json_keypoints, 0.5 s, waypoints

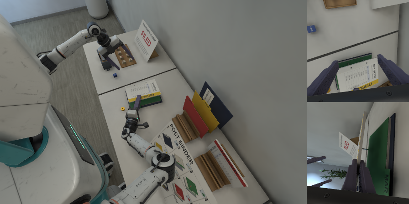R 493 190 76, 75 65 -13, -6 -13 -99, 6. L 551 394 186, 35 -30 -89, 86 -27 43, 102. Base. Camera 233 -268 887, 33 40 -86, 76 -65 -1
{"right": {"points": [402.4, 111.8, 91.6, 493.3, 191.3, 89.3, 491.8, 187.9, 63.1]}, "left": {"points": [509.1, 430.3, 292.6, 603.3, 377.5, 212.3, 497.8, 410.7, 159.8]}, "base": [0.0, 0.0, 0.000]}

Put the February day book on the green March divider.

{"right": {"points": [401.5, 112.8, 86.4, 492.7, 191.2, 81.9, 491.6, 188.8, 62.1]}, "left": {"points": [509.0, 430.4, 292.5, 603.3, 377.5, 212.1, 497.8, 410.7, 159.7]}}
